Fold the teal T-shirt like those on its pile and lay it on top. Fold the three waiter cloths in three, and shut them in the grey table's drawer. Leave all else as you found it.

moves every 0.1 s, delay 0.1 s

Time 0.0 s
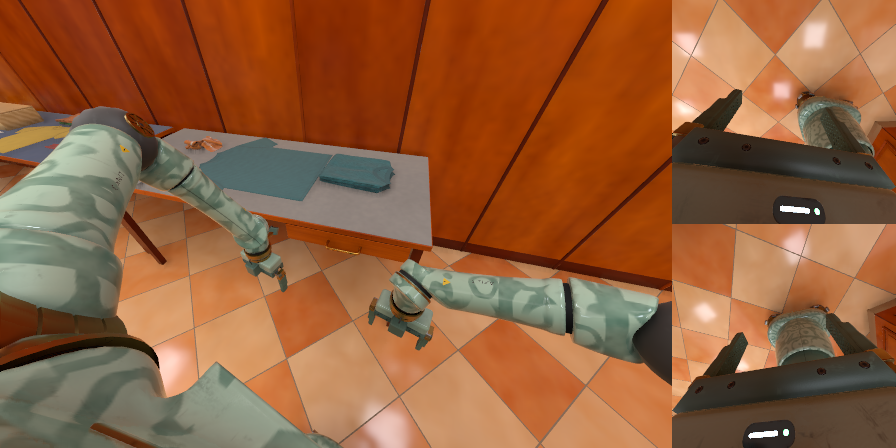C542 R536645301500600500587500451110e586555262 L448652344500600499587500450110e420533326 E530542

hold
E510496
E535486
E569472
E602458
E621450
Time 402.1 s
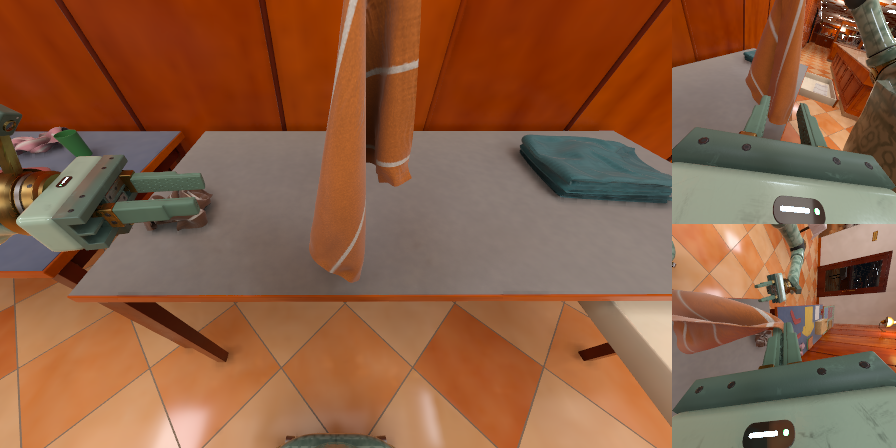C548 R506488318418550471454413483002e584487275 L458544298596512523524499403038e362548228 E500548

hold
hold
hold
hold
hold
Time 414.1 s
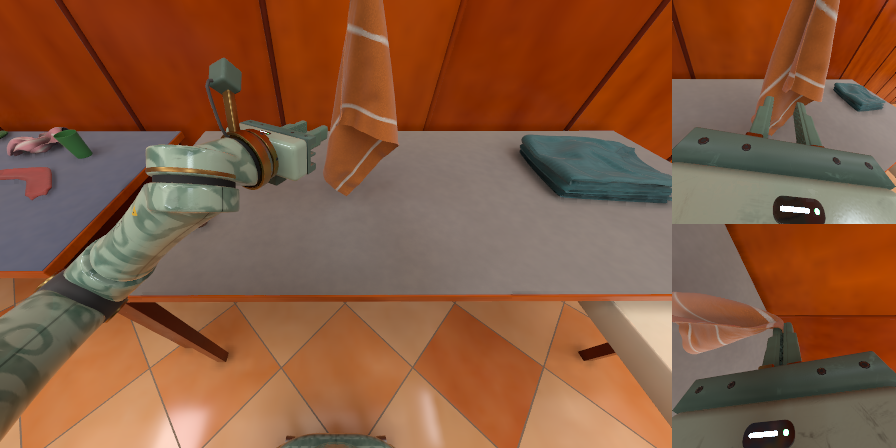C548 R514486366515550585509413549002e556478270 L493543339545518588589499454029e413577282 E500548

L513499515497494502500
L511500516
L509501516
L508503516500500500500
L508504515e504495504
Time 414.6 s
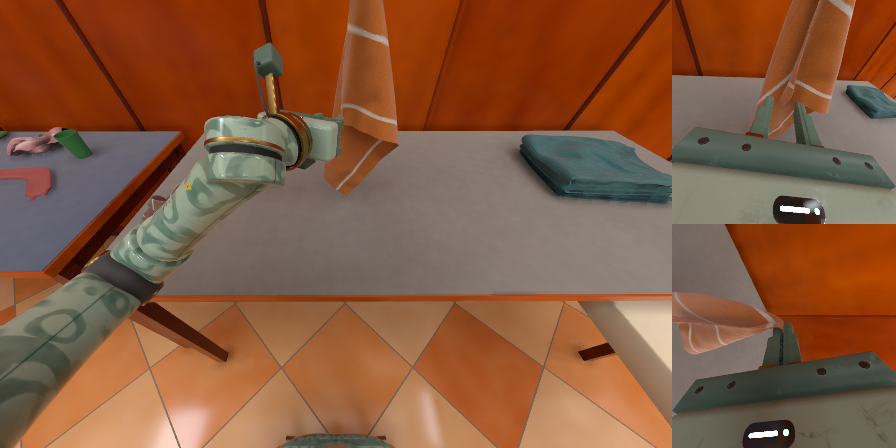C548 R514486366515550585509413549002e556478270 L499543347539522590592500461029e422575286 E500548

L506504514
L505503513
R500499499 L504503511
L503502509
L501501505
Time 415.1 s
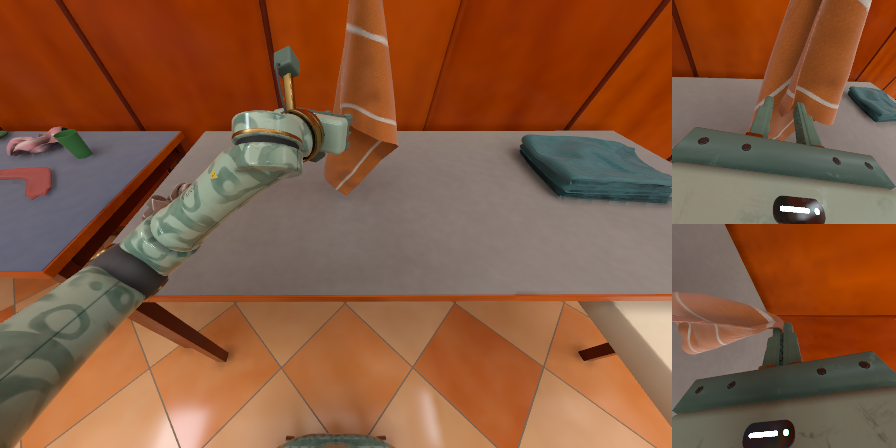C548 R515486366515550585509413549002e556478270 L502545355538522590592500461029e423573288 E500548

hold
hold
hold
L501500500500500500489
L501500501500500500480
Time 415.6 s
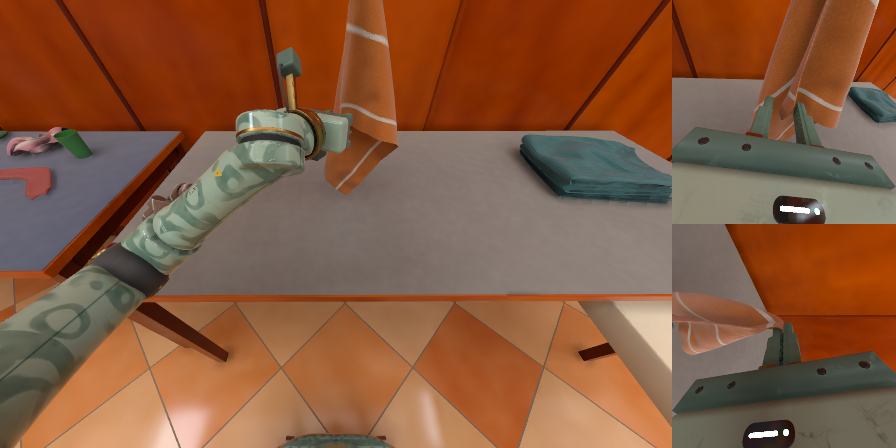C548 R515486366515550585509413549002e556478270 L502546356539522590592500461024e423573288 E500548

L501500501
L501499501500500500497
hold
L500499500500500500507
L500500500500500500495
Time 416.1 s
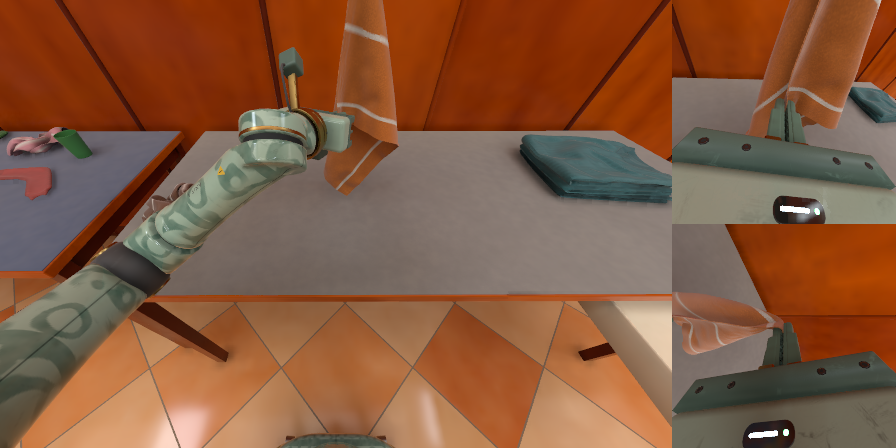C548 R515486366515550585509413549002e556478270 L502546356539522590592499460007e424573288 E500548

hold
hold
L500499499
hold
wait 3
R501500499 L496496499500500503500
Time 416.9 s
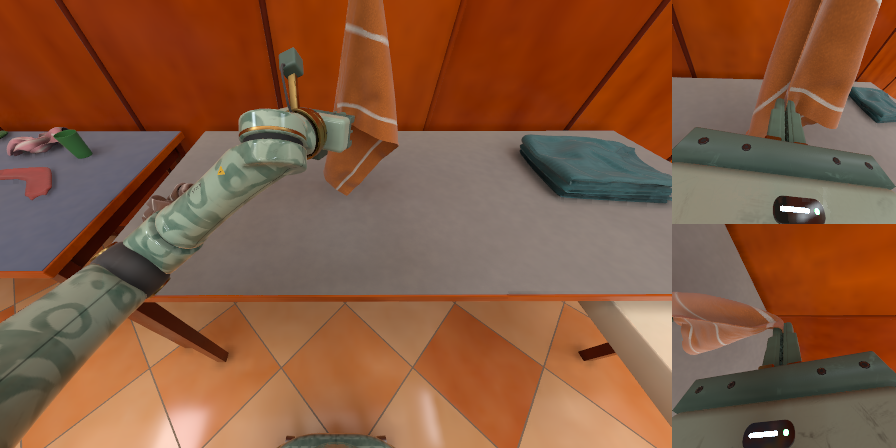C548 R515486366515550585509413549002e556478270 L502546356539522590592499460002e424573288 E500548

R502500499500500501500 L493493499500501505500
R503500500 L491490499500501506500
R504501500500499500500 L491489499500502507500
R504502500499499500500 L490488500500502509500
R504501500 L489487500500502509500
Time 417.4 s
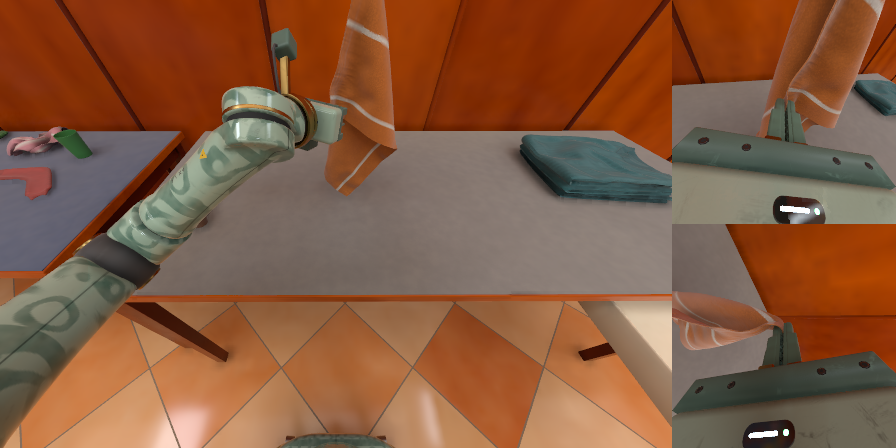C548 R516487367514550585508414550002e558478270 L498541356538526589590510458002e420567290 E500548

R504501500499499500500 L488486500500502510500
R505502500 L487486500500502510500
R505502500500498501500 L487485501500502511500
R506502500 L486484501500502512500
R506502500499499500500 L486483501499502513500
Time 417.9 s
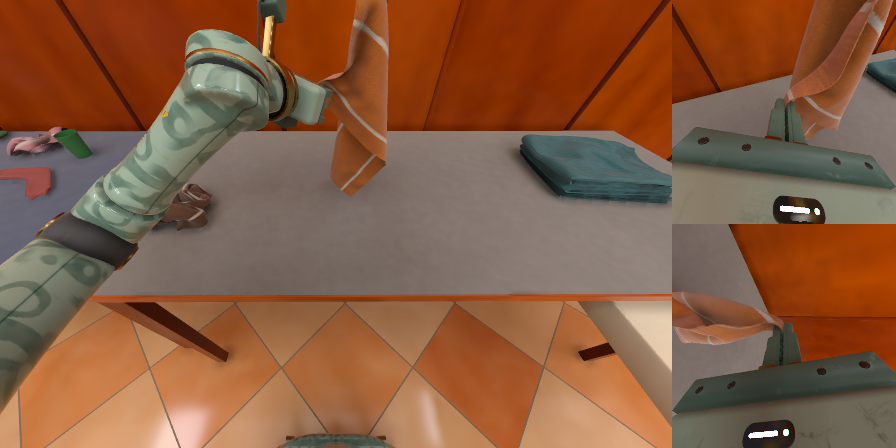C548 R519488367512551585508414551002e562478270 L491534357536533587585527455002e416558292 E500548

R505502500499499500500 L486483500499503513500
R506503500499498500500 L486483501500503513500
R506503500 L486482502500503514500
R506503500499498500500 L487482501500503514500
R507503500 L487482501500503514500
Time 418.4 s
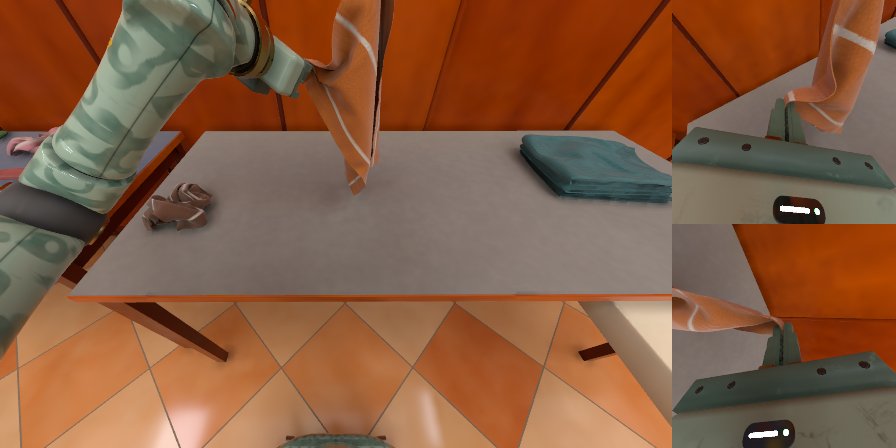C548 R522490368509553585506415552002e566478271 L484525358531542585574546450002e412546293 E500548

R507503500499498501500 L488482502500503514500
R506503501 L489482502500503515500
R507503501499498500500 L490482502500503515500
R506503500499498500500 L490482503500503515500
R507503500 L491482504500503514500
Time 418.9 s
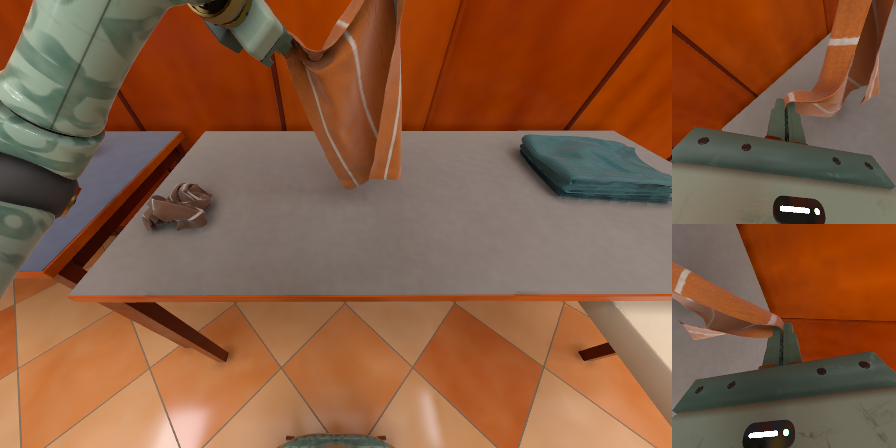C548 R525492368506554584504416554002e570479271 L478517360524549583556563446002e413535293 E500548

R507503501499499500500 L492483504500503514500
R506503501499498500500 L492484504500503514500
R506502500 L492484505500503514500
R507502500499498500500 L492485506500502514500
R506502500 L493485506501502513500
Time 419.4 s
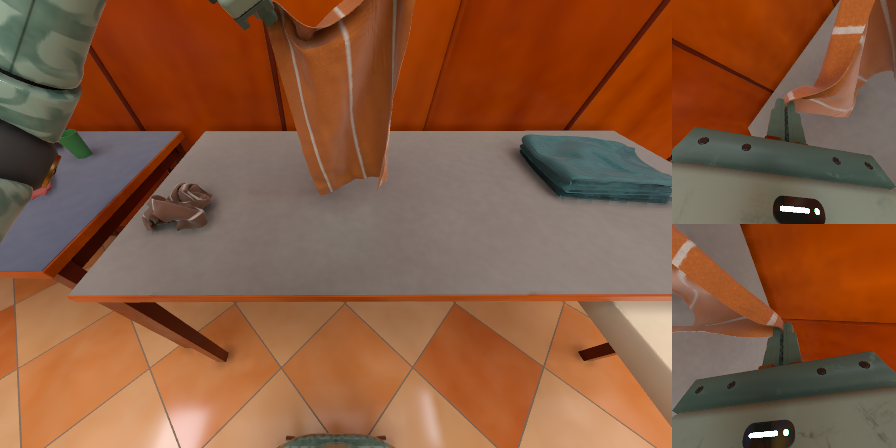C548 R528494369504555583503417555002e574480271 L474509363516555582536574444002e416525294 E500548

R506503500499499500500 L494486507501503513500
R505503500499499500500 L494487507500503512500
R505502500 L495488506500502511500
R505502500499499501500 L496488505500502511500
R504502500 L496488506500502510500
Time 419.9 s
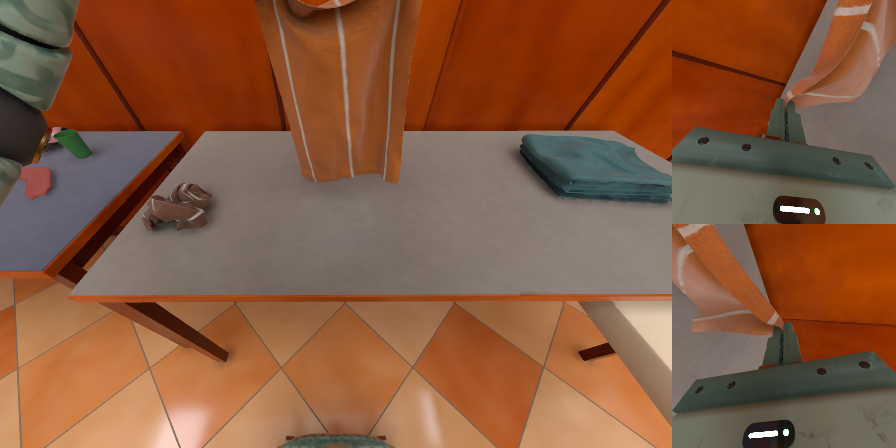C548 R531495370502556583502417556002e577481272 L471502367508557582517580442002e421518294 E500548

R504502500500498500500 L497489506500502510500
R503501500 L498491505501502509500
R504501500499499500500 L498492504501502508500
R503501500 L498492504500501507500
R503501499 L498493504500501506500
